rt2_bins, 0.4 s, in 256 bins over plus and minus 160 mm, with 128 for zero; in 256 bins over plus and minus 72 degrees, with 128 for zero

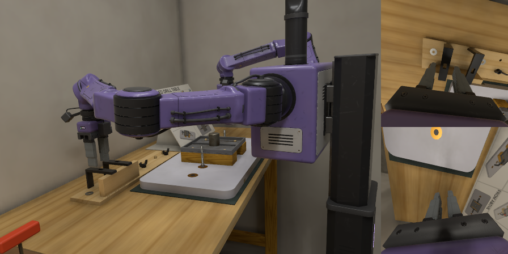R 460 -380 145, 0 1 -100, 85 52 0, 18. L 537 347 102, -1 0 -100, 15 -99 0, 42. Base. Camera -186 945 363, 54 -82 -20, -84 -54 -6

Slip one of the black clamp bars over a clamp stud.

0 128 128 128 128 128 128 205 128 128 121 128 128 128 140 128 128 128
